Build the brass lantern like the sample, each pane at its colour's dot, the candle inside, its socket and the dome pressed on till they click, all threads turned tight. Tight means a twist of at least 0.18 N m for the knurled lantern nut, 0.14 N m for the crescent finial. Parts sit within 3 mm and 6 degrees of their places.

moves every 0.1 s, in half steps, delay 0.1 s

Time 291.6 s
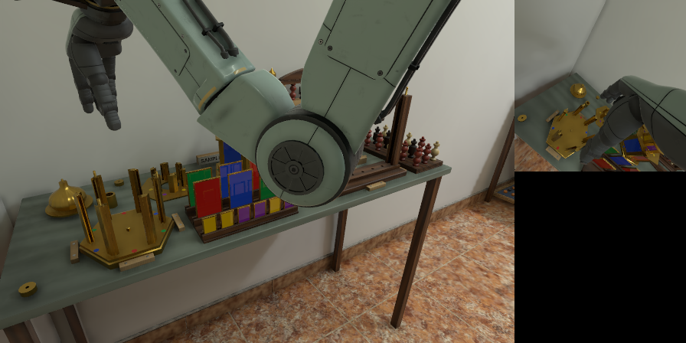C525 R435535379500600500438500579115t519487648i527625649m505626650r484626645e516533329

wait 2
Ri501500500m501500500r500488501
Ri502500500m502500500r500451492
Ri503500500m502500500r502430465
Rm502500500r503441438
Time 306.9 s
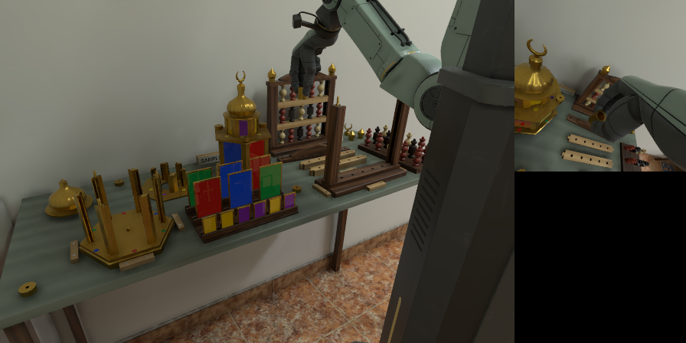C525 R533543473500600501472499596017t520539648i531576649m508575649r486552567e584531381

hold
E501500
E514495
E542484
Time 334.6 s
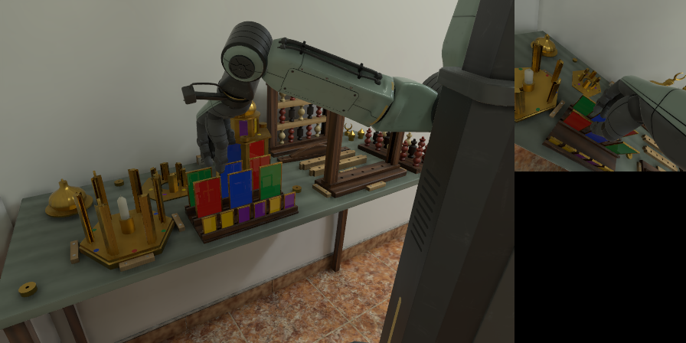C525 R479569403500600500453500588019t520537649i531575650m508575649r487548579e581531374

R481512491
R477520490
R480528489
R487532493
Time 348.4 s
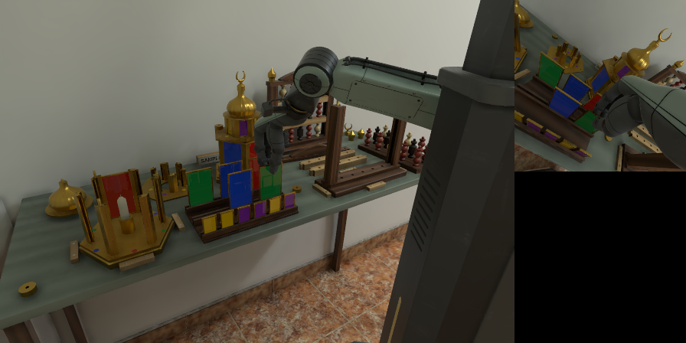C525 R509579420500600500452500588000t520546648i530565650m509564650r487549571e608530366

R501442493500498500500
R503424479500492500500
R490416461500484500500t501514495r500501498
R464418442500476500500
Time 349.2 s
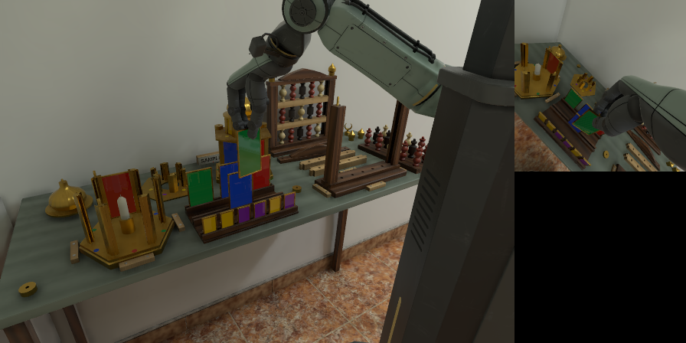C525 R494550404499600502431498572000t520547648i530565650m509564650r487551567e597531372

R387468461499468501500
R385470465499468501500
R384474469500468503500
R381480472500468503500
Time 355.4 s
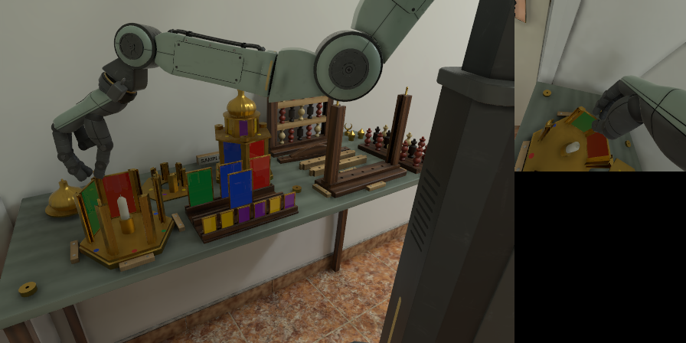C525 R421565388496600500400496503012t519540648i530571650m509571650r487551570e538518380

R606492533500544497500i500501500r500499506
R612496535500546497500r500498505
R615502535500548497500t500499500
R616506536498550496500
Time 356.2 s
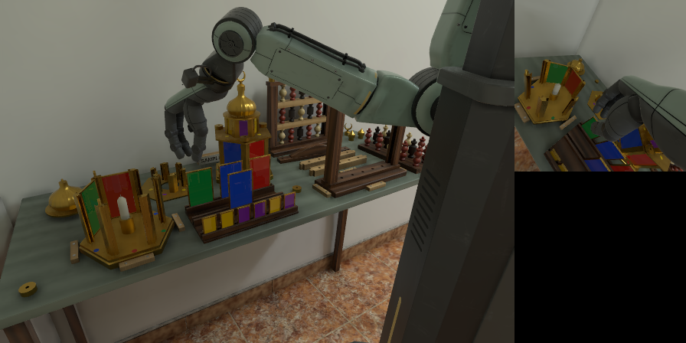C525 R468563403498600500425498566018t519537648i531575650m508575650r487548579e577531375

R600516536500542494500
R586518531501534496500
R563520523501522499500
R542520517
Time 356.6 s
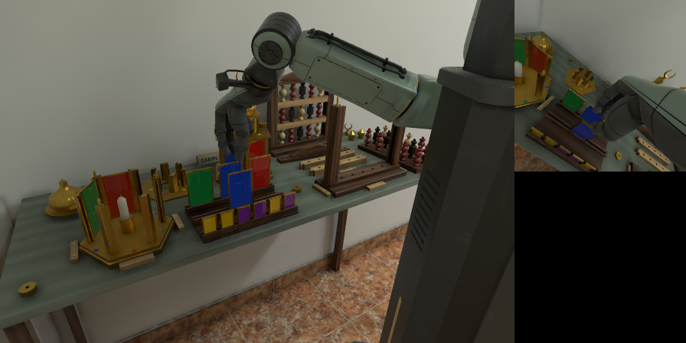C525 R490566411499600500449500586018t519537649i531575650m508575650r487548579e592531373

R523514510
hold
R501502501
hold
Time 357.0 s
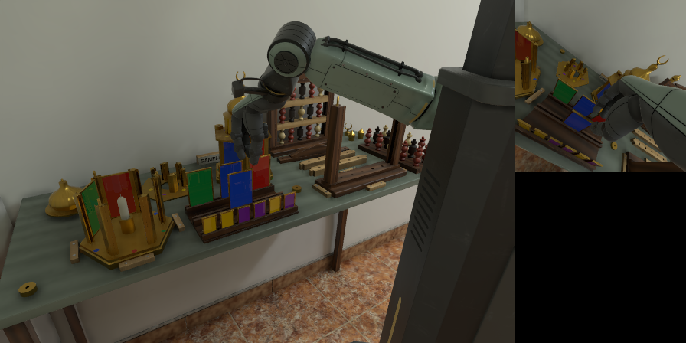C525 R496569413499600500452499588018t519537649i531575650m508575650r487548579e597531372

hold
R491504495
R483510489
R478520488
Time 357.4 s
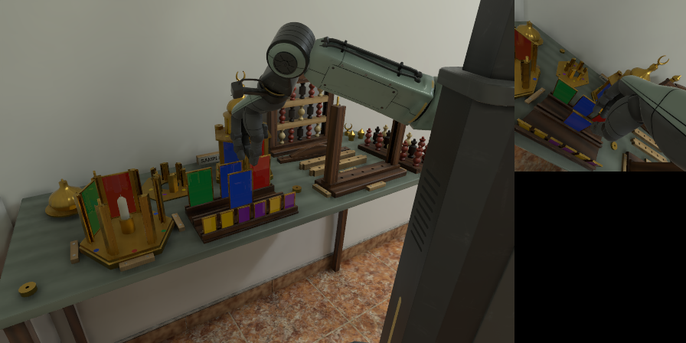C525 R496569413500600500452500588018t519537649i531575650m508575650r487548579e596531372

R478530491
R484532494
R493530496
R499524499
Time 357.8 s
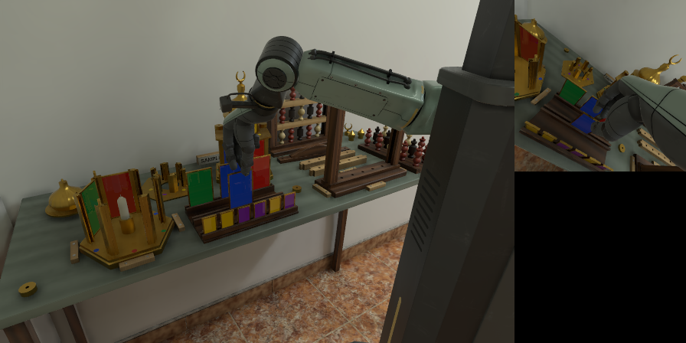C525 R491575411500600500452500588018t519537649i531575650m508575650r487548579e594531373

R500516500
R500508500
hold
hold
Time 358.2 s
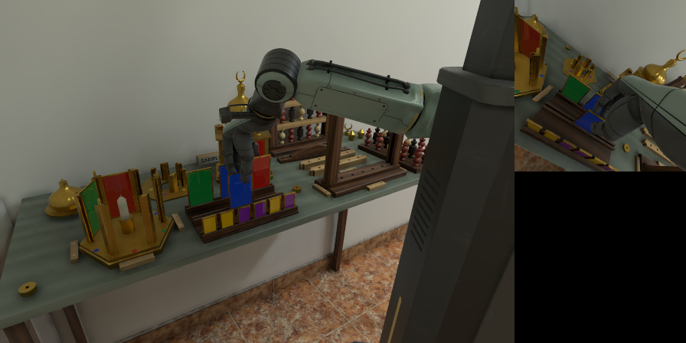C525 R491579411500600500452500588018t519537649i531575650m508575650r487548579e594531372

Rt500501500i500498500m500498500
Rt500505500i500494500m500494500
hold
Rt500504500i500494500m500494500
Rt500504500i500494500m500494500
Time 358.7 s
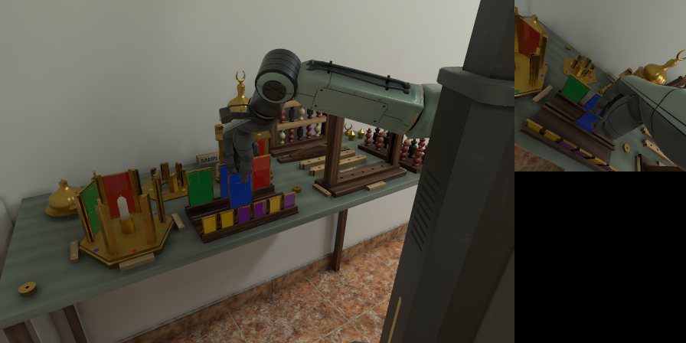C525 R491579411500600500452500588010t519541649i531570650m508570650r487548579e594531372

Rt500504500i500494499m500494499
Rt500504500i500495499m500495499
Rt500502499i500498499m500499499
Rt501508497i499496499m500497498r500500498
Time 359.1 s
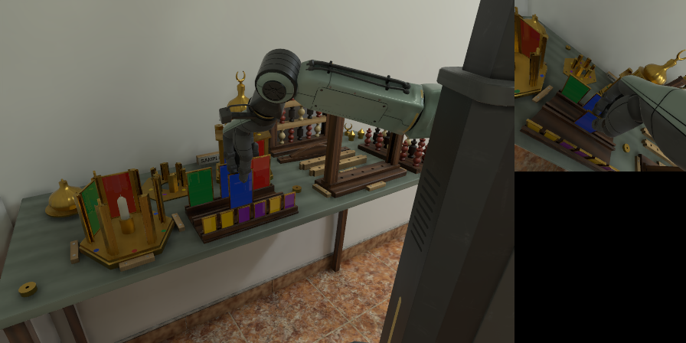C525 R491579411500600500452500588001t519544649i531564650m508565650r487548579e594531372

Rt501513495i498494498m500494497r500500496
Rt502515495i498493497m499493497
Ri498492497m499493497r500500496
Rr500500497
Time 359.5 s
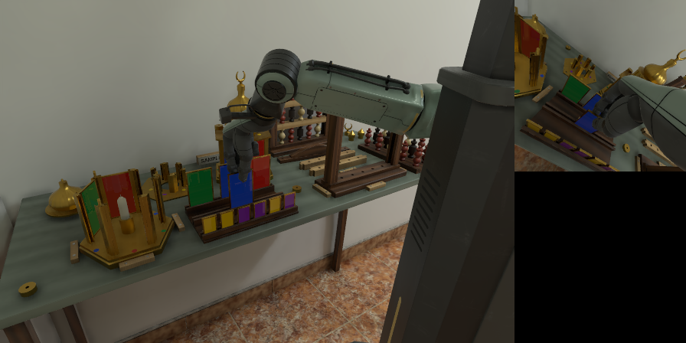C525 R491579411500600500452500588000t520545648i531564650m508564650r487548576e594531372

Rr500500497
Ri498493497r500501497
R500496500
R501480499r500501497
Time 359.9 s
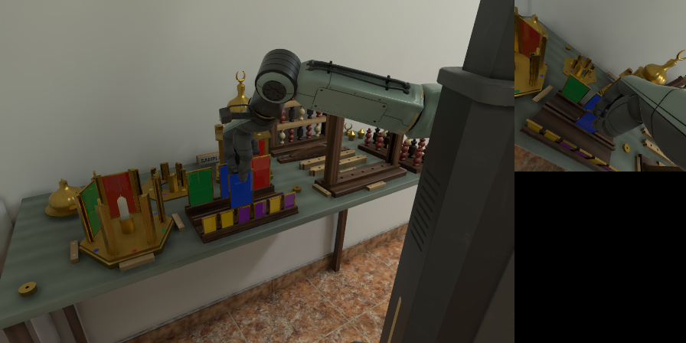C525 R491579411500600500452499588000t520545648i531563650m508564650r487549572e594531372

R500460500499498499500
R497448497500484500500r500501497
R493442496500468500500
R484444494500456500500
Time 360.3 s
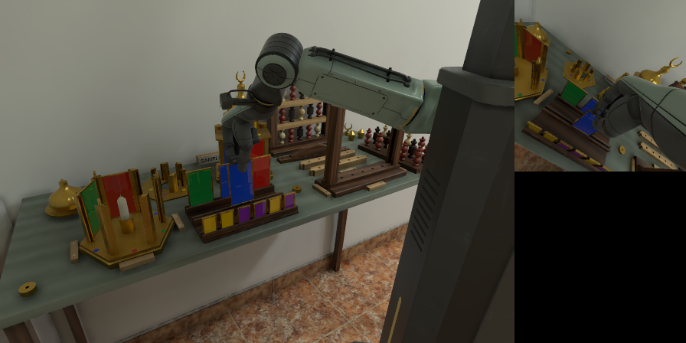C525 R491572410500600500448500585000t519545648i530564650m508564650r487550569e594531372

R474446490501448501500r500502499
R466452487501446501500
R460456485500446500500
R457462485500446500500
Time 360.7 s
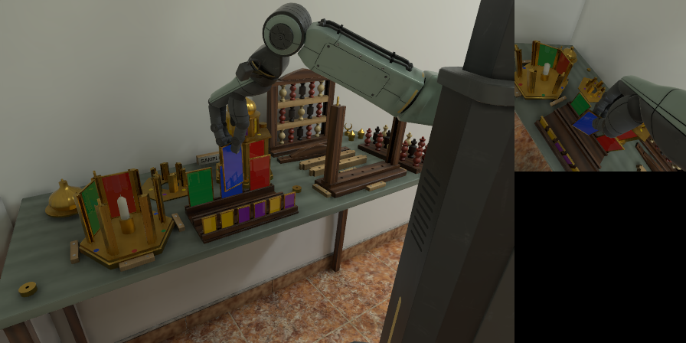C525 R485560408499600501420499560000t519545648i530564650m508564650r487552567e591531373

R453466486500446503500
R450468486499446501500
R450468486499446501500
R447472489499446501500
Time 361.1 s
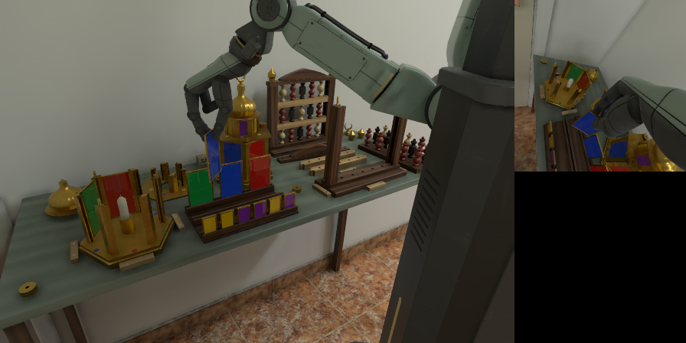C525 R475552405498600501403498523000t519545648i530564650m508564650r487552567e580531376

R446476491499446501500
R446476491499446501500
R444478489499446501500
R442482492499446501500
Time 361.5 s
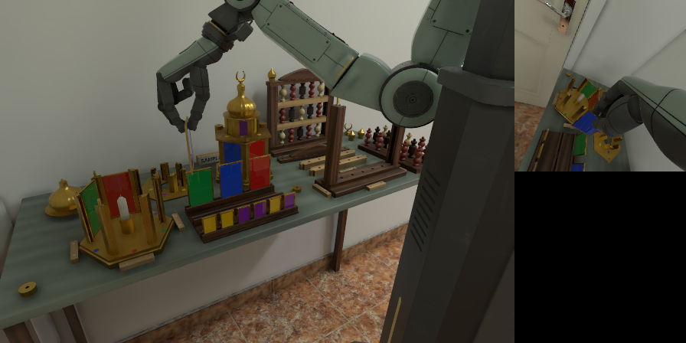C525 R463546402497600500402497481000t519545648i530564650m508564650r487552567e564528384

R440484494499446501500
R442488495499446501500
R442492495499448501500
R448498498499454501500
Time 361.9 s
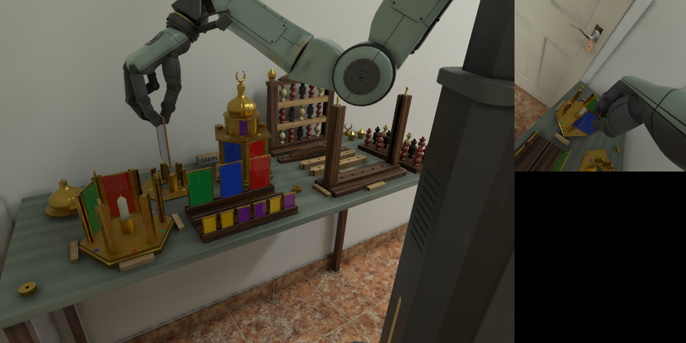C525 R450543401497600498419497442000t519545648i530564650m508564650r487552567e546520392

R457506499499460501500
R473514500499468501500
R486516501500478500500
R496510502500490500500
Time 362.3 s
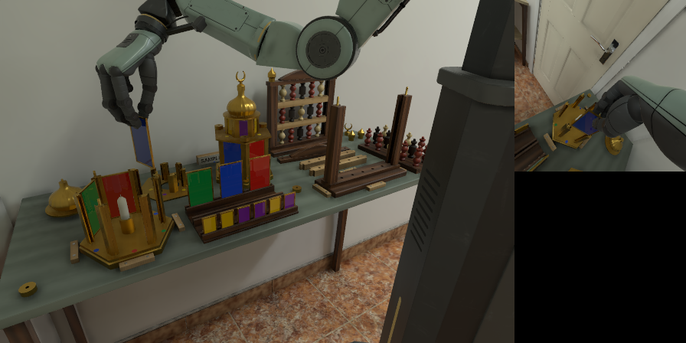C525 R440544400498600496441495420000t519545648i530564650m508564650r487552567e532511398

hold
hold
hold
hold
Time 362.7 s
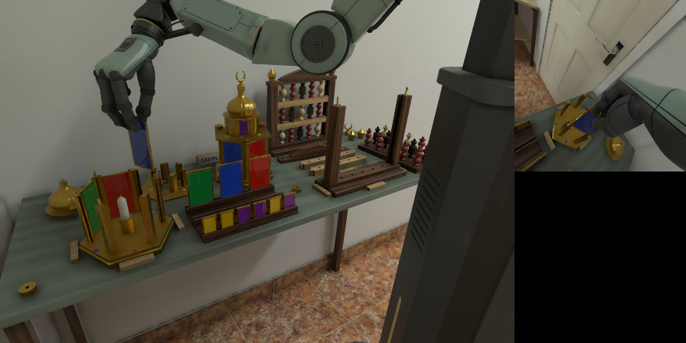C525 R440545400498600496444495417000t519545648i530564650m508564650r487552567e531509398

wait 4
R500502500500498500500
R499506499500492500500
R499510499500492500500
R499510499
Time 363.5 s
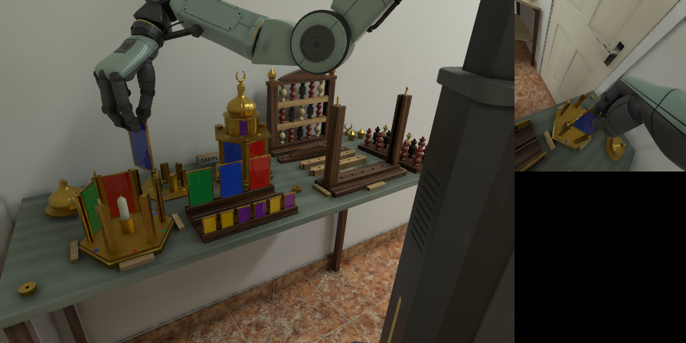C525 R440546400498600496447495416000t519545648i530564650m508564650r487552567e530509398

R501510499
R501510499t501514495
R500510500
R500510500
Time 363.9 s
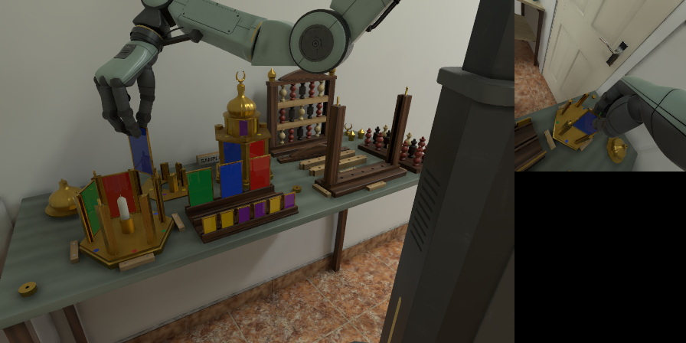C525 R440549400498600496448495415000t519546648i530564650m508564650r487552567e530509398

R500508500
hold
hold
hold
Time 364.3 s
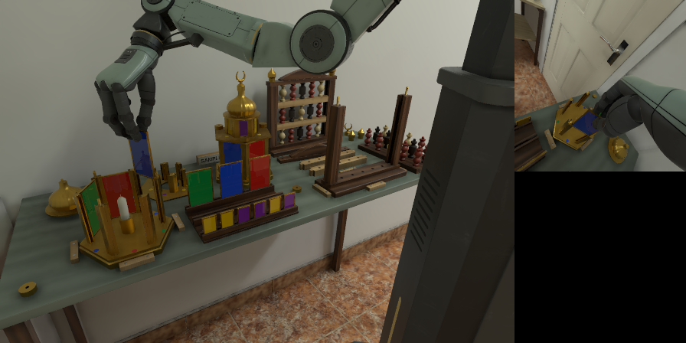C525 R439550400498600496448495415000t519546648i530564650m508564650r487552567e530509398

R500516500
R500534500
R503546500
R501552501
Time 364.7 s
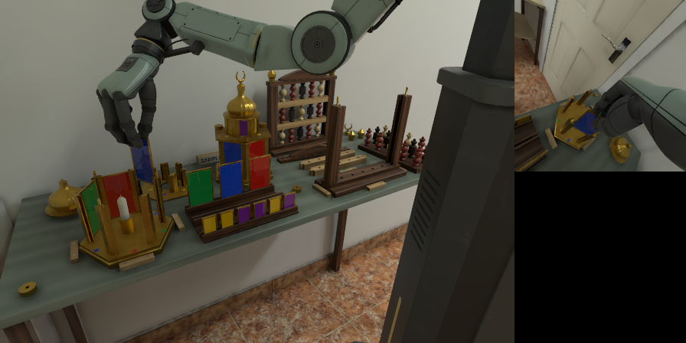C525 R439555400498600496448495415000t519546648i530564650m508564650r487552567e531509398

R500558500
R500558500
R501554499
R501546499
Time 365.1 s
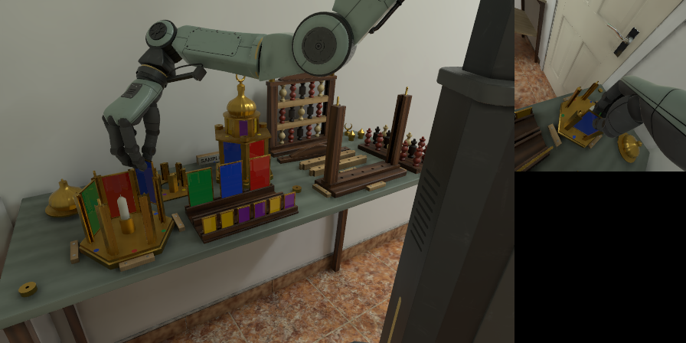C525 R440568400498600496448495415000t519546648i530564650m508564650r487552567e531510398

R500534500
R500524500
R500512500
hold
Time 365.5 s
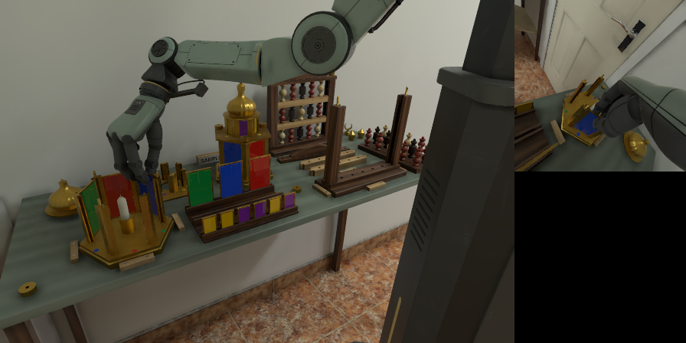C525 R440575400498600496448495415000t519546648i530564650m508564650r487552567e531510398

hold
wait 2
R501502499t500507498i499497499m500497499
R500504500t500501500i500500501m500499500
R500502500t500499500i500501500m500501500
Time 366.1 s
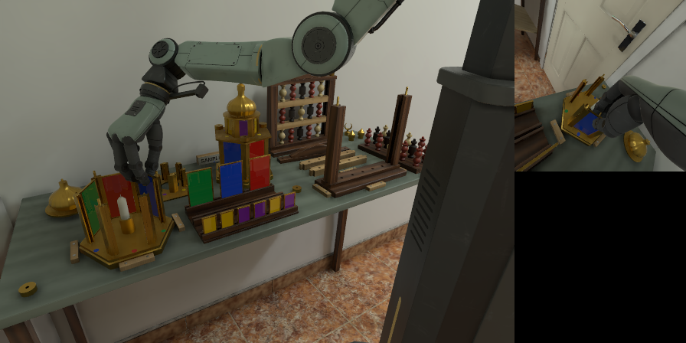C525 R440576400498600496448495415000t519545648i530564650m508564650r487552567e531510398

hold
Rt500499499i500501499m500501499
R500498500i500502500m500501500
R500478500t500495500i500505500m500505500r500500501
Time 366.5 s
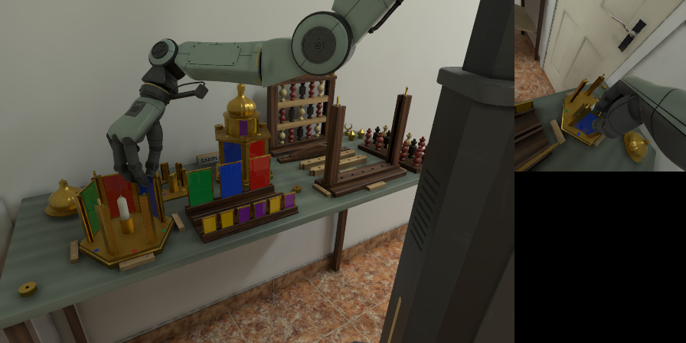C525 R440576400498600496448495415003t519543648i530565650m508566650r487552567e531510398

R503458500500502500500t500498500i500504500m500504500r500498504
R509452502500514500500t500495501i500506500m500507500r500498505
R517456508500530500500i500506500m500506500r500499506
R529466513501542499500r500499506
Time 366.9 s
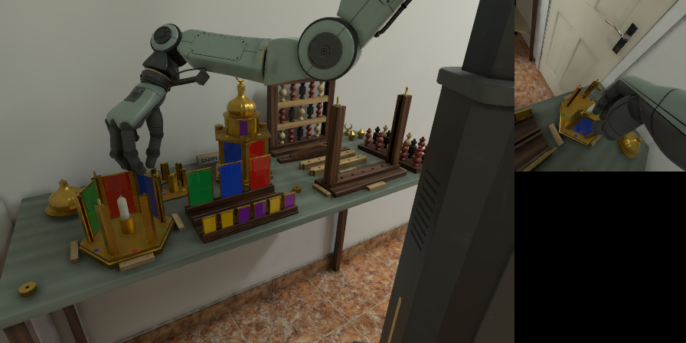C525 R441567401497600496441495419013t519539648i530571650m508572650r487550571e534512397

R540480518500550497500r500499506
R548490522499554499500r500498505
R549496524500556500500r500499503
R549498524501556499500
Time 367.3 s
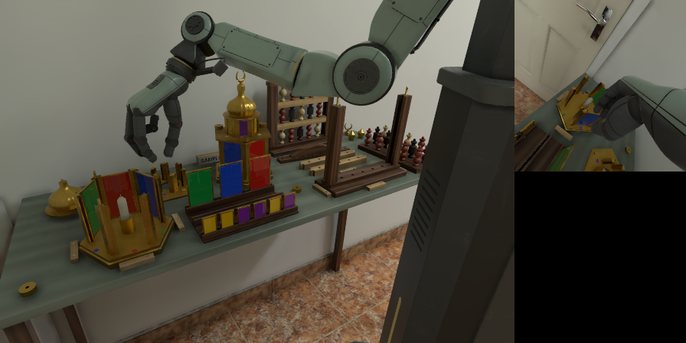C525 R450563405497600497415496447018t519537649i530575650m508575650r487548579e549521392

R549500524501554499500
R549502524501554499500
R549502524501556499500
R549502524501556499500
